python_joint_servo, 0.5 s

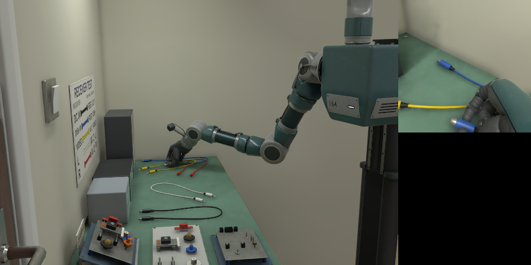R joints 8 25 41 79 -2 -60 60, 438 -649 -1, 43 -1 -90, -3 -100 -1, 3, tips 18 33 107, 18 58 109, 6 45 63, -10 43 56, -22 42 51. Torso joints 727. Base. Camera 874 922 495, -34 -92 -21, -94 35 -1
arm.servo_j([0.132, 0.431, 0.723, 1.382, -0.034, -1.050, 1.045])
arm.gripper.move(0.003)
arm.move_thumb(0.018, 0.033, 0.107)
arm.move_index(0.018, 0.058, 0.109)
arm.move_middle(0.006, 0.045, 0.063)
arm.move_ring(-0.010, 0.043, 0.056)
arm.move_little(-0.022, 0.042, 0.051)
torso.move(0.727)
base.move(0.000, 0.000, 0.000)

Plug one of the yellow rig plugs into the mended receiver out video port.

arm.gripper.move(0.012)
arm.move_thumb(0.017, 0.028, 0.107)
arm.move_index(0.017, 0.066, 0.108)
arm.move_middle(0.006, 0.043, 0.070)
arm.move_ring(-0.010, 0.040, 0.060)
arm.move_little(-0.021, 0.040, 0.056)
